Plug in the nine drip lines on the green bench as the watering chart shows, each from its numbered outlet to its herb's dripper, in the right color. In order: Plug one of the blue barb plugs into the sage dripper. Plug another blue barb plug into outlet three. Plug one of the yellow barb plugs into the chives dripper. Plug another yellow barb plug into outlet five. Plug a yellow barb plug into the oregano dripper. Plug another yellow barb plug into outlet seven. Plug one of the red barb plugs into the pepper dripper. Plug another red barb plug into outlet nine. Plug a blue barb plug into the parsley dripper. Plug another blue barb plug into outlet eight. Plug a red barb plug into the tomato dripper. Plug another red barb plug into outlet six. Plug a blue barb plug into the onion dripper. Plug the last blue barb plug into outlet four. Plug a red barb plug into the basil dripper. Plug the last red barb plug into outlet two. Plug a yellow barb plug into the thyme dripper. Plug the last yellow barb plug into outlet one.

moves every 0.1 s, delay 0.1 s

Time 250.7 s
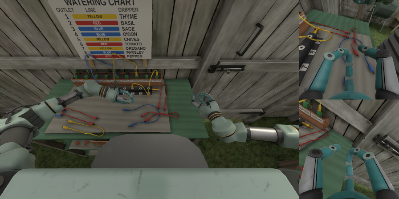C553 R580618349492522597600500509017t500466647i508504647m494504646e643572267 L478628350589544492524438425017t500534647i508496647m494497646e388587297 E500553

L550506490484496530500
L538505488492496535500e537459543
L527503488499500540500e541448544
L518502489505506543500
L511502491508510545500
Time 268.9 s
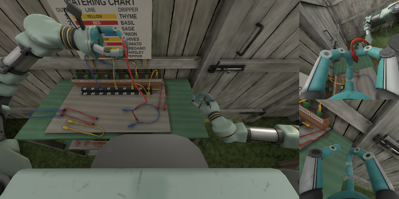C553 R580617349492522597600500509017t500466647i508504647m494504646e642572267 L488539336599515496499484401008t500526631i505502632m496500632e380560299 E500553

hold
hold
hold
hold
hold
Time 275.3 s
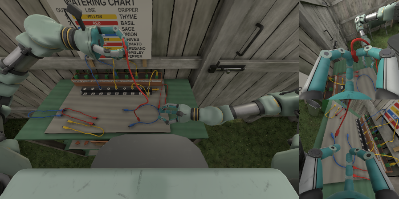C553 R519619322413538531530492595017t500466647i508504647m494504646e630557295 L488540336599515496499484401008t500526631i505502631m496500632e380560298 E500553

R445508482499498496500
R457510489
R470512497
R482512501
R490509503
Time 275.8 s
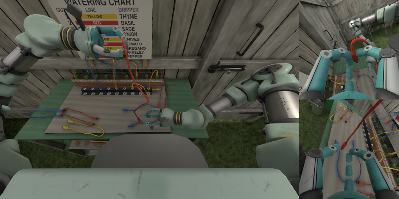C553 R502623318414542528527491596017t500466647i508504647m494504646e609557315 L488540336599515496499484401008t500526631i505502631m496500632e380560298 E500553

hold
hold
hold
hold
R492506502498499499500
R485513506497499498500
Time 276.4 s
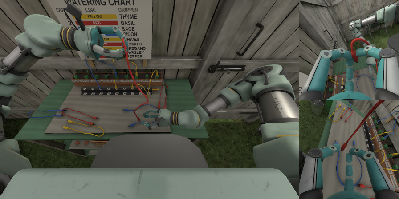C553 R500625319414542528527491596017t500466647i508504647m494504646e606559317 L488540336599515496499484401008t500526631i505502631m496500632e380560298 E500553

R480515508497499498500
R479514507
R483509505
R487506502
R492503502
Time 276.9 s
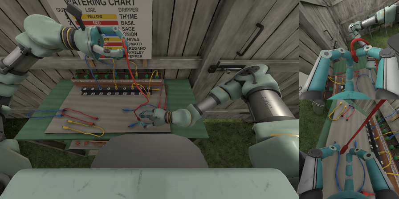C553 R493630321414545526526494596017t500466647i508504647m494504646e598562321 L488540336599515496499484401008t500526631i505502631m496500632e380560298 E500553

R495502500
hold
hold
hold
hold
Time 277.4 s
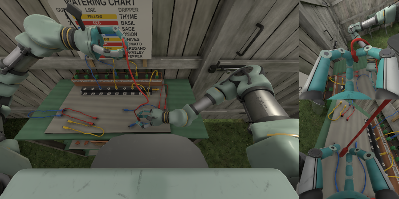C553 R491631322414545526526494596017t500466647i508504647m494504646e596563322 L488540336599515496499484401008t500526631i505502631m496500632e380560298 E500553

hold
hold
R502499499
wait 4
R501499498t500505500i495498500m503498501
R501499497
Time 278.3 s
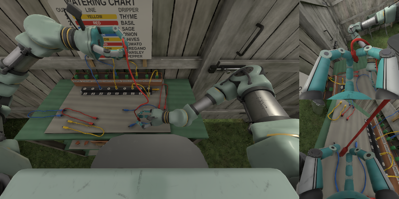C553 R491631322414545526526494596017t500466647i508504647m494504646e596563322 L488540336599515496499484401008t500526631i505502631m496500632e380560298 E500553

Rt500505500
Rt500505500
Rt500505500
Rt500505500
Rt500506500
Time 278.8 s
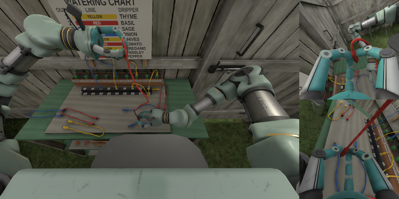C553 R491631322414545526526494596010t500474647i507503648m494502648e596563322 L488540336599515496499484401008t500526631i505502631m496500632e380560298 E500553

Rt500507497i488494493m512494493
Rt500521490i472484477m528485477
Rt500532480i460477458m540478458
Rt500534478i458477452m541477452
Rm541478452
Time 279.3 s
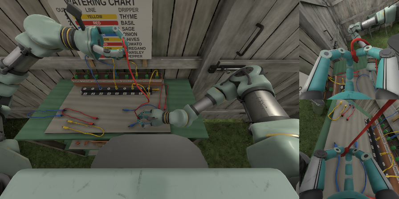C553 R491631322414545526526494596005t500479646i505501647m496501647e596563322 L488540336599515496499484401008t500526631i505502631m496500632e380560298 E500553

hold
hold
hold
hold
hold
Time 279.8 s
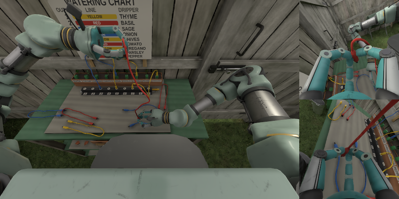C553 R491631322414545526526494596004t500480645i505501647m496501647e596563322 L488540336599515496499484401008t500526631i505502631m496500632e380560298 E500553

hold
hold
R500489506501507501500 L499511503497498500500
R500480516501515502500 L496525508494496500500
R501474532502526504500 L492543517491491497500
R503475547503535505500 L487554524491485494500
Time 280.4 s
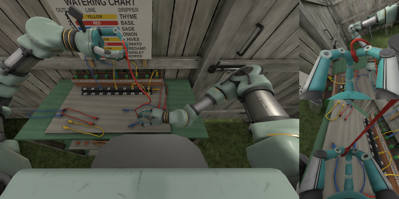C553 R491629324416544531531493595004t500479645i505502647m496501647e595563322 L487542337599515497500482402008t500526631i505502631m496500632e379561298 E500553

R505479559503540505500 L484559531492479491500
R506484566504542505500 L481559536495473489500
R506488570504543505500 L479556540498468490500e491532471
R505492571504542505500 L478553543500465492500
R504496572503541506500 L479545542502465496500t500489495i479507480m520509480
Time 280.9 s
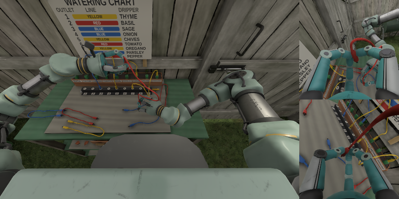C553 R493622346437537569572493569004t500480645i505502647m496501647e591570323 L482563350597505522523472407008t500526631i505502631m496500632e376575288 E500553

R503500572503540506500 L482536538503468498500t500487493i477508477m522511477
R503504570503539505500 L485525531503474500500t500485492i475509474m524512474
R503508567503536505500 L487518526503479501500
R503514559503529504500 L487514525503480503500t500486493
R505519550502521503500 L486515528503479505500t500490495i478507480m521510479
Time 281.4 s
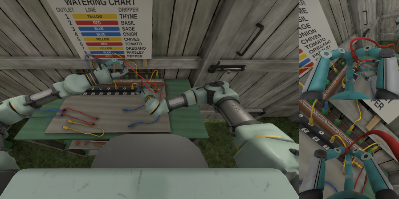C553 R495622374477531592597497525004t500480645i505502647m496501647e576583323 L475577365581501558556473422008t500525631i505502631m496500632e373572285 E500553

R509523538 L482516538503474508500t500492496i481506483m518508483
R515525528 L478518547502471510500t500491496i480506482m519509482
R521524518 L478515547502475509500t500489495i478508479m521510479
R525522511 L480511541501483507500t500487493i476509476m523511475
R525518506 L486505527t500486492i475509474m524512474
